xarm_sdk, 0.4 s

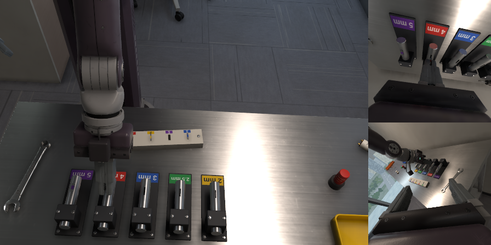R 358 -84 984, 53 76 -39, 65 -65 -38, 94. L 533 160 868, 50 0 -87, 0 100 0, 3. Camera 803 285 1443, -60 3 -80, -2 100 5
right.set_servo_cartesian([357.6, -83.9, 984.5, -135.4, -57.0, 5.5])
right.set_gripper_position(850)
left.set_servo_cartesian([532.5, 160.0, 868.1, -179.9, 29.7, 180.0])
left.set_gripper_position(28)

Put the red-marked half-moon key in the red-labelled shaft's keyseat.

left.set_servo_cartesian([532.1, 160.1, 858.4, -179.9, 29.8, 180.0])
left.set_gripper_position(1)
